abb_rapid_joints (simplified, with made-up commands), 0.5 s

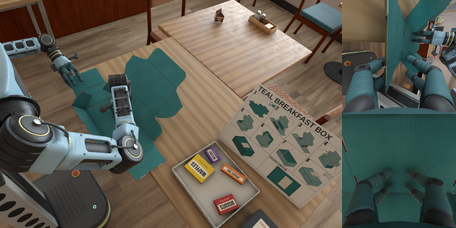R joints 45 17 -73 91 47 -91 -24, 405 -19 18, 0 0 -100, -1 100 0, 30, tips 18 -23 131, 19 23 131, -19 23 131, -19 -24 131. L joints -27 34 13 104 98 -80 86, 321 236 56, 14 -86 -49, 8 -48 87, 29, tips 18 23 131, 19 -23 131, -19 -24 132, -19 23 131. Torso joints 732. Base. Camera 122 -582 899, 44 41 -80, 78 -61 11
T_ROB_R: MoveAbsJ [44.5,17.1,-73.0,90.7,46.8,-90.7,-23.9], v10, fine, tool0;
T_ROB_R: g_MoveTo 29.8;
T_ROB_R: Set_thumb [18.3,-22.7,131.2];
T_ROB_R: Set_index [18.6,23.3,131.1];
T_ROB_R: Set_middle [-18.6,23.4,131.2];
T_ROB_R: Set_ring [-18.6,-23.8,131.4];
T_ROB_L: MoveAbsJ [-27.2,34.5,12.9,104.2,98.4,-79.8,86.1], v10, fine, tool0;
T_ROB_L: g_MoveTo 29.3;
T_ROB_L: Set_thumb [18.4,22.6,130.9];
T_ROB_L: Set_index [18.6,-22.9,130.6];
T_ROB_L: Set_middle [-18.6,-24.3,131.7];
T_ROB_L: Set_ring [-18.6,23.3,130.8];
Set_torso [731.7];
Set_base [0.0,0.0,0.0];

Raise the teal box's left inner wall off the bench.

T_ROB_R: MoveAbsJ [44.1,17.1,-73.3,90.1,46.6,-89.8,-24.2], v10, fine, tool0;
T_ROB_R: g_MoveTo 29.1;
T_ROB_R: Set_thumb [19.3,-21.7,131.1];
T_ROB_R: Set_index [18.6,24.0,131.8];
T_ROB_R: Set_middle [-18.6,21.2,131.2];
T_ROB_R: Set_ring [-18.6,-19.8,130.4];
T_ROB_L: MoveAbsJ [-10.4,47.2,-5.7,132.9,75.7,-83.5,127.9], v300, fine, tool0;
T_ROB_L: g_MoveTo 29.5;
T_ROB_L: Set_thumb [18.2,23.2,131.7];
T_ROB_L: Set_index [18.6,-22.9,130.8];
T_ROB_L: Set_middle [-18.6,-21.9,130.5];
T_ROB_L: Set_ring [-18.6,23.9,131.1];
